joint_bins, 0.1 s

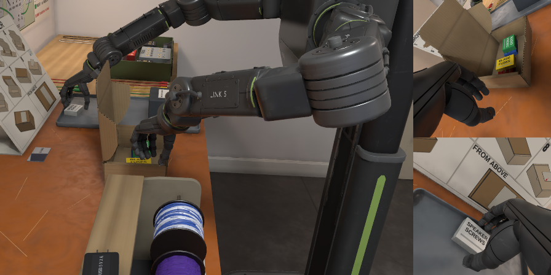R joints 82 35 -119 55 69 -30 56, 683 -320 30, 0 0 -100, 98 -19 0, 52, tips 13 7 105, 18 71 106, 3 71 105, -11 72 102, -23 73 91. L joints 102 73 -125 130 66 -28 15, 415 191 131, 5 -7 -100, -64 77 -9, 20, tips 12 -23 104, 18 -55 105, 3 -56 105, -11 -56 102, -23 -58 91. Torso joints 703. Base. Camera 393 1016 563, -8 -90 -42, -99 5 9

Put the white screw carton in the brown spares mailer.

128 129 127 131 123 128 133 164 128 128 128 128 128 128 128 128 128 128 128 128 128 128 128 128 128 128 128 128 128 128 64 128 128 128 128 128 128 128 128 128 128 128 128 128 128 128 128 128 128 128
